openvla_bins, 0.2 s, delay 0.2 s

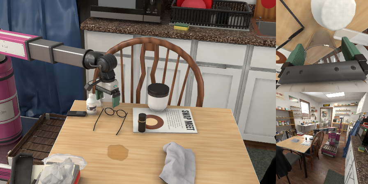R -140 37 1523, -3 89 46, -76 -32 57, 94. Camera 1533, 3 -89 -46

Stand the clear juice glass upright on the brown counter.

128 128 128 128 128 128 118
